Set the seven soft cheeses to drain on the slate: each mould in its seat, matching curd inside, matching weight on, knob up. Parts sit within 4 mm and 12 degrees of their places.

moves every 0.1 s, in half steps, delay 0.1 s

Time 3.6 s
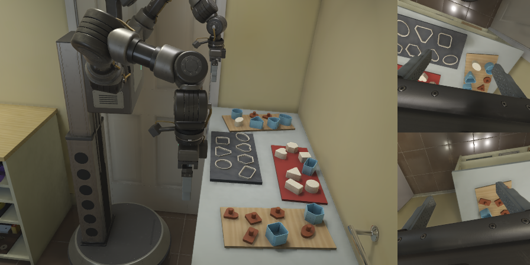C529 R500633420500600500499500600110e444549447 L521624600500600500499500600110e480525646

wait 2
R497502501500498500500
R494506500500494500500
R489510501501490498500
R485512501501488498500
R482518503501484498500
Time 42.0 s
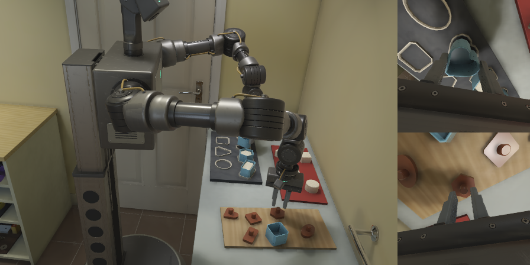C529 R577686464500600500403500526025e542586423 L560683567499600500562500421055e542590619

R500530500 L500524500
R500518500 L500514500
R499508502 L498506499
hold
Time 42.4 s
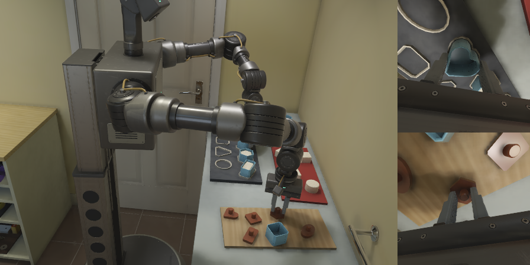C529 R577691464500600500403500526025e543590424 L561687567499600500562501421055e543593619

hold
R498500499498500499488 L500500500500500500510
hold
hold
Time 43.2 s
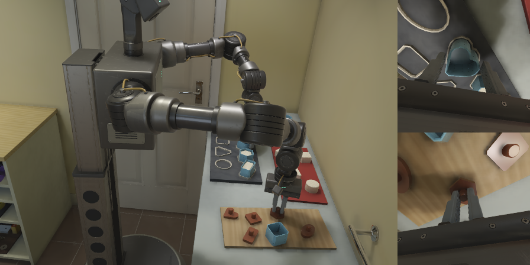C529 R577691464500600500403500526015e543590424 L560687567499600500562501421065e543593619

R489454539500498500500 L498460512
R486436556500494500500 L499448527498502499500e484448524
R484430573500494500500 L498456550e475440536
R479434582500494500500 L497472573500504500503
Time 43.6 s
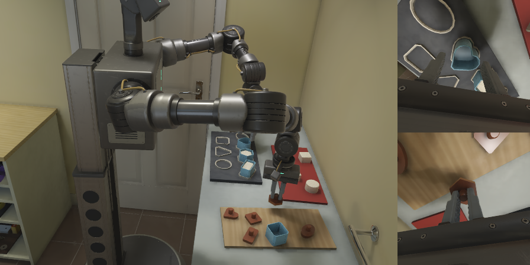C529 R575681473500600500403500524015e543584428 L561678570499600499561500421065e541587622

R478450592500492500500 L496490594500504500500
R478466598500492500500 L498498607500504500500
R477484602500492500500e512484580 L498502613500506500500
R476494604500492500500 L498500613500506500500
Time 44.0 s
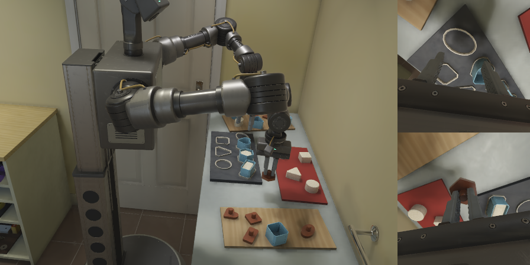C529 R571672490501600500402501519015e545577440 L560676587500600499559500419068e533582636

R476498604500490500500 L496500613500506500500
R476500604502490501500 L496500614502506501500e444500568
R477506602502492501500 L498504613e447500558
R477510602500492500500 L499508611501504498500e450506551
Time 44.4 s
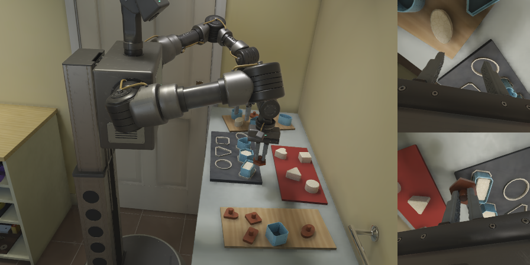C529 R565671515500600500401500512015e547577459 L560677615499600499555500416068e521583652

R476514599500492500500 L497512611500506500500
R476514597500492500500 L498514609500506500500
R481508584500492500500 L498512594
R484502566500494500500 L498506577503504499500
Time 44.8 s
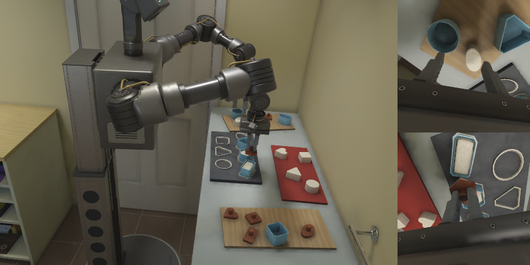C529 R561674536500600499400500506015e546580479 L559679638499600499552499415068e511585663

R491500541 L498500550
R493500521502498501500 L499498529
R497500508 L501498511
hold
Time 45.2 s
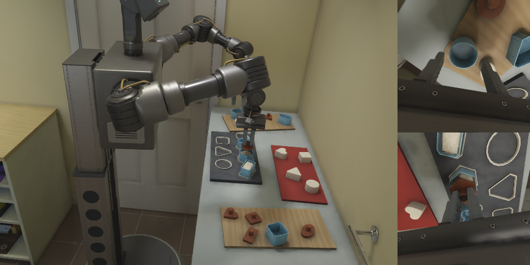C529 R559674544500600500400500504015e544582489 L559680648500600499551500414068e506586666

hold
hold
R501502498500498500500 L496506499
R501508498498496499500 L497512497
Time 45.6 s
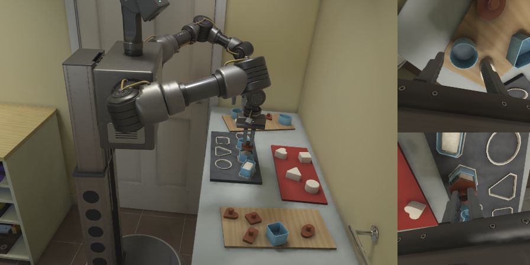C529 R559675544500600500400500504015e544582489 L559680648500600500551500414068e506586666

R501518498 L499524497
R500526500e500512506 L500532500500502500500e503526503
R502528501e501512504 L500534500
R500522500 L500530500
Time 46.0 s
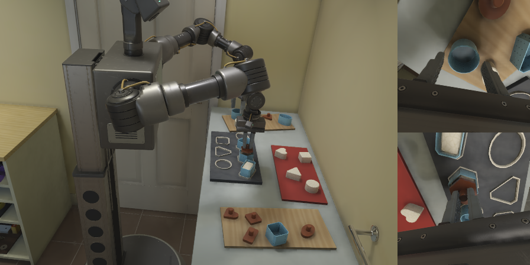C529 R559679544500600499400500502015e544584490 L559685647500600500550500413068e507589667

R500514500 L500518500
L498508499
hold
R498500499
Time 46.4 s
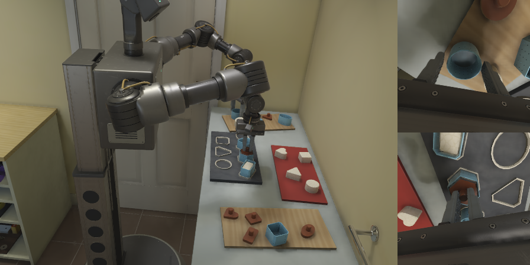C529 R559682544500600499400500502015e544586491 L559689648500600500550500413068e508592667

R498500499500500500510 L500498500500500500487
hold
hold
hold
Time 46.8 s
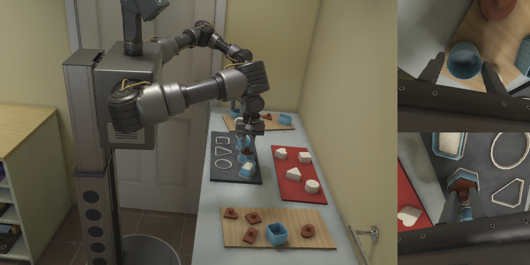C529 R559682544500600499400500502025e544586491 L559689648500600500550500413059e508592667

R500498500 L501498498
R500492500 L501488498
R501482498 L499474497
R499470491 L497450491
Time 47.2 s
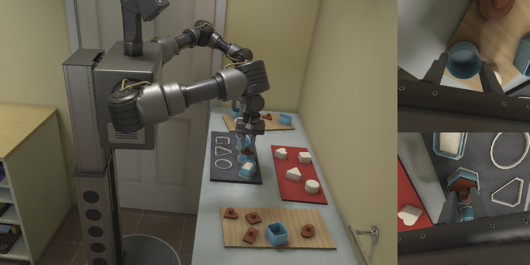C529 R559681544500600499400500502025e544585491 L559687647500600500550500413057e508592666

R497464482 L494432481
R495470463 L490436459
R496484442 L487454437
R495494420 L483474412
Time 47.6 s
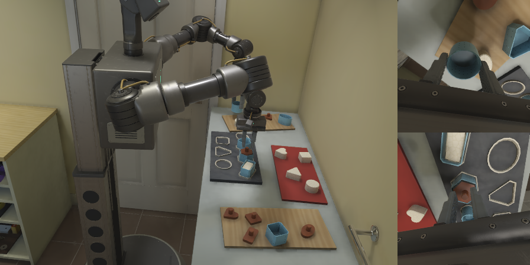C529 R558675540500600499400500502025e545581486 L558676643500600500550500413057e506586667

R493500405500498500500e513486410 L480490396e532484473
R492500396e510484400 L478498389e542486463
R491500394500498500500e504488398 L476500387e551490456
R491500394e500492397 L475500384e552492450
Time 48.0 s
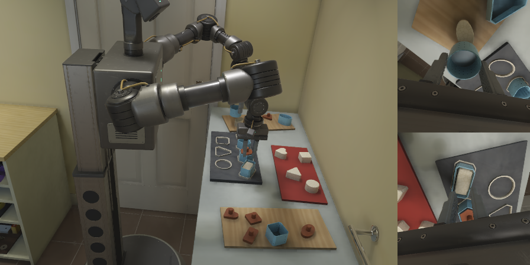C529 R557674522501600499400501501025e547578467 L554673623500600500550500413057e512583661

R491500394500498500500e493492399 L476500387e555492442
R493500394e487492399 L476500389e557492435
R493498394e483494399 L476500387e558492427
R491500394499498502500e477496404 L476498387
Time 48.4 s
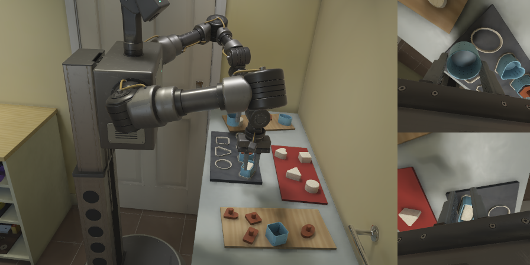C529 R555674499501600500400501500025e546576445 L548673599500600500550500413057e524581649

R491500394 L476500387
R491500394 L476500387
R492500392500498500500 L474502386
R492500392 L474510386
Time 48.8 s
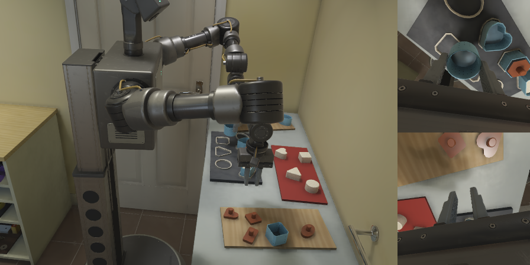C529 R554674477500600500400500499025e540576424 L544673575500600500550500413057e536580630

R492502392e449500412 L476520389e537512388
R493508394 L477528391e532520384
R492516403500498500500 L478528396e524524390
R494528416 L480520407e515520404
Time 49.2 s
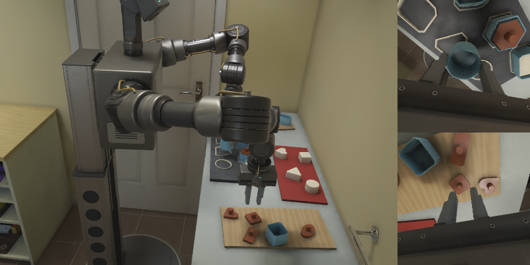C529 R552675454500600500400500498025e529577405 L538677552500600500550501413057e544583606

R495536431e466538451 L484510421e508510418
R496530454e478538465 L489502446
R497520472e486530479 L492502468
R499508489e493514489 L497500489
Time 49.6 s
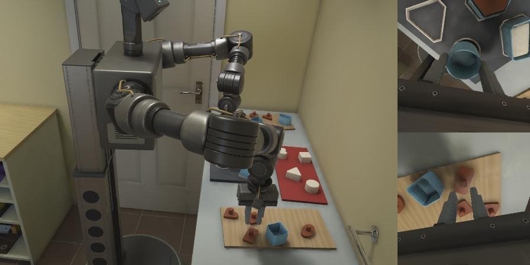C529 R551682438500600501400500497025e521584393 L535680534500600500550500413057e546586589

Re499504497 L499500497
R499500502
hold
hold
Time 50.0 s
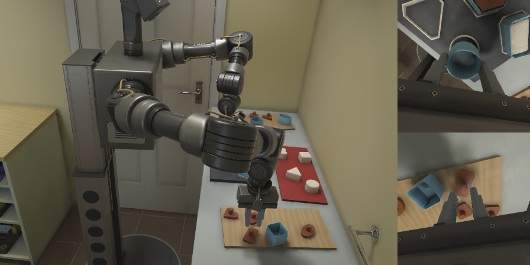C529 R551682438501600500400501497025e520586392 L534680533500600500550500413057e546586587

R500506500 L502504501
R500512500497498501500 L504510501
R500524500 L502520501
R500532500 L502528501
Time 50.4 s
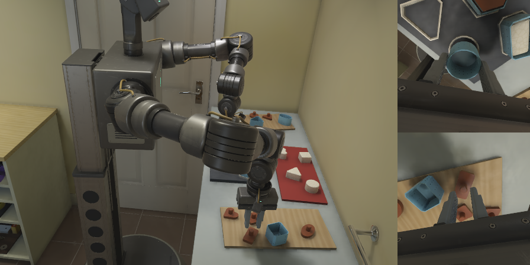C529 R550684437500600499400500496025e521586392 L535681533500600500550500413057e546587587

R500534500 L500528500
R500530500 L500524500
R500518500 L500514500
R499508502 L499508502
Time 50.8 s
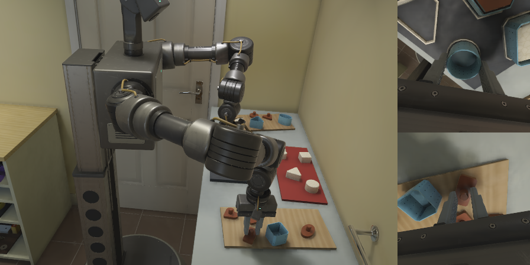C529 R551691437500600499400500496025e523591393 L535687533500600500550500413057e547591586

hold
R498500499
R498500499500500500488 L500500500498500499510
hold
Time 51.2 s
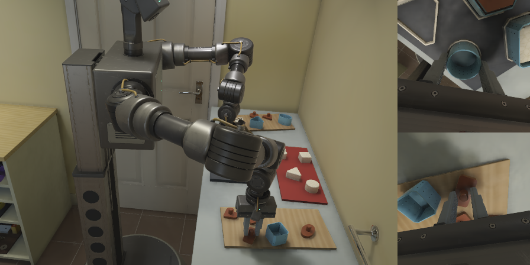C529 R551691438500600499400500496025e523591393 L535688533500600500550500413057e547592586

hold
hold
R500496500 L500498500
R501488504 L498490499
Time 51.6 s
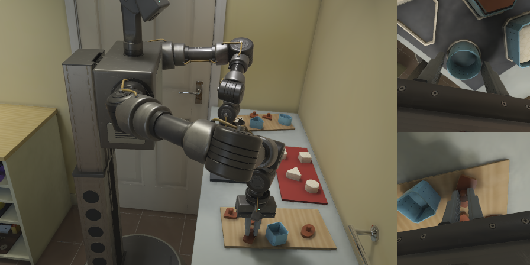C529 R550691437500600499400500496015e523591393 L535688533500600499550499413067e547592587

R503474511 L500478500
R503450530 L509462503502498501500
R503432549 L518448508
R506428571e528450543 L535448514500498500500
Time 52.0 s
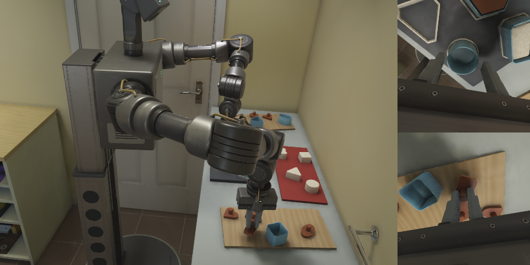C529 R551686440500600499400500496015e524588395 L535683533500600500550500414067e547589587

R506436584e537450561 L552458521500496500503
R508454597e545460574 L571474528500496500500
R510472604e550474584 L585490530500496500500
R510488609502498501500e550486590 L592498533500494500500
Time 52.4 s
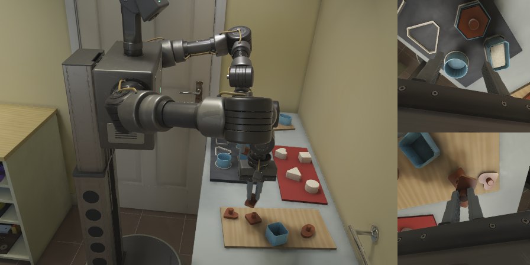C529 R552672460500600499400500496015e531579407 L548674538499600500553500415070e545582593

R510498611 L594500533500494500500
R508502610 L594500533501494498500
R507500612 L596500534501494498500
R509504613 L596500536501494498500
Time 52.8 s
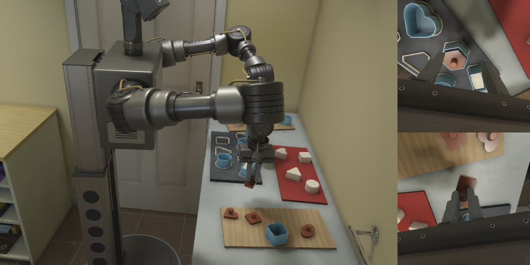C529 R554672483500600500400500495015e541577426 L568674544499600500556500417070e545582597

R508508608e526506606 L594502535501494498500e500500481
R508512608500498500500e520506606 L591510532499494497500
R508514604e514512604 L587518529501494498500
R506510589 L572528524501494498500
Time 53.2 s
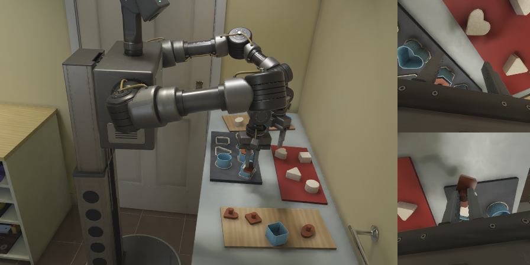C529 R556674506500600499400500494015e547578449 L588675552500600499560500420070e546584593

R506504571 L557532519
R503500547 L538528513501498498500
R501500530 L523518508
R500498513
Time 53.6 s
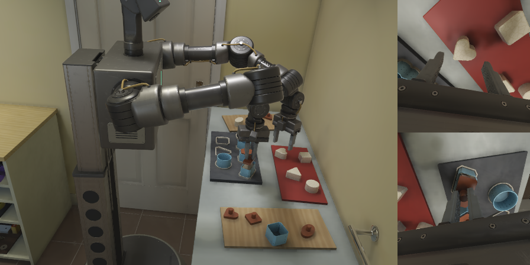C529 R558675520500600499400500494015e548581464 L599681555500600500562500421070e547591585

L502502501
hold
R500500500
hold
R500504500 L501502498
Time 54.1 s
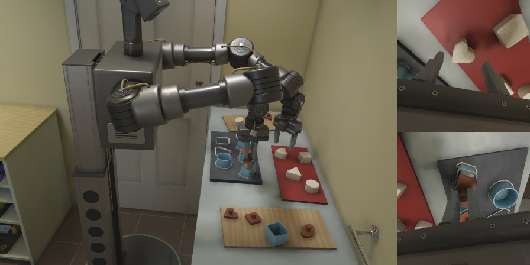C529 R558675521500600500400500494015e548581466 L599682556500600500562500421070e547592584

R503510499 L501506498500498500500
R503518499 L499514497
R500524500 L501518498
R500526500 L500522500
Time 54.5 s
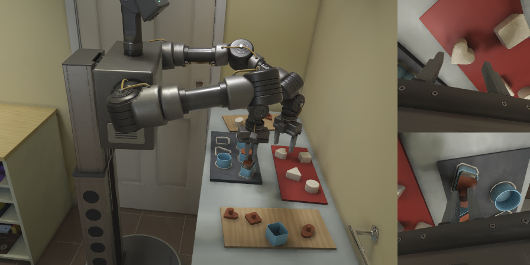C529 R558678520500600500400500494015e549583466 L599684555500600500563500422070e547593584

R500524500 L498524499
R500514500 L498522499
R500506500501500498510 L500516500500500500472
L500510500
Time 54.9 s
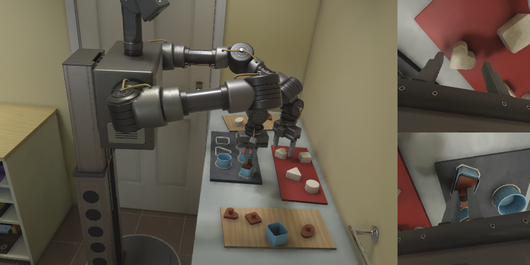C529 R558682521500600500400500494015e549586466 L599688555500600500563500422070e547597583

R498500499500500500500
hold
hold
hold
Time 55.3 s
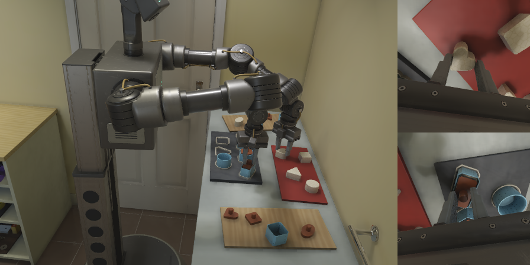C529 R558682520500600500400500494025e549586466 L599689555500600500563500422042e547598583

R500500500
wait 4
R500490500 L495494503
R500480500 L488484504
R503468499500502500500 L477470507500502500500
R510462495500506500500 L463458509
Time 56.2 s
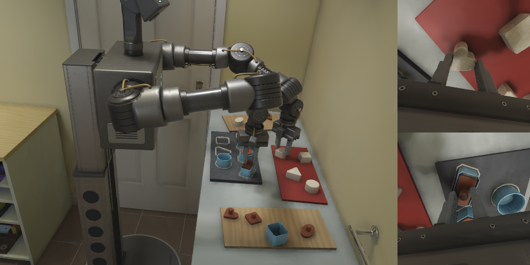C529 R558680520500600500400500494025e549585466 L599688556500600500563500422042e547596585

R527472490502516501500 L453446514
R547486484504526499540 L444442517
R569496476504538499540 L437446517
R585498471504548499540 L433456518
